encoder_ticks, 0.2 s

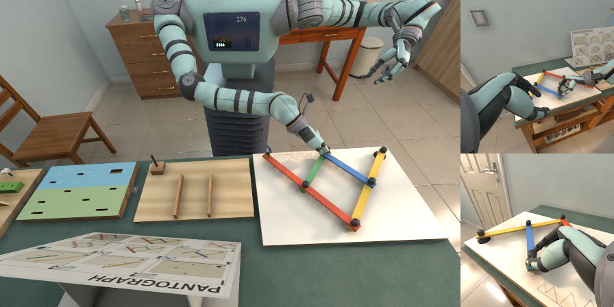R joints 74 -9 -72 64 41 -46 108, 404 334 870, -23 64 -73, 94 34 0, 6, tips 13 27 104, 13 52 105, 6 38 53. L joints -49 51 66 127 135 -75 37, 248 449 1030, 16 -62 -77, -97 -25 0, 16, tips 13 -20 105, 13 -60 106, 5 -37 62. Torso joints 232. Base. Camera 887 139 1380, -64 -15 -75, -16 99 -7
2895,1947,1230,2781,2515,1521,3273,6,13,27,104,13,52,105,6,38,53,1487,2632,2803,3491,3585,1196,2465,16,13,-20,105,13,-60,106,5,-37,62,232,0,0,2048

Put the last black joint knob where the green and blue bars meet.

2895,1947,1230,2780,2515,1522,3272,0,14,30,103,13,47,104,6,38,55,1488,2631,2803,3491,3585,1196,2465,16,13,-20,105,12,-60,105,6,-37,62,232,0,0,2048
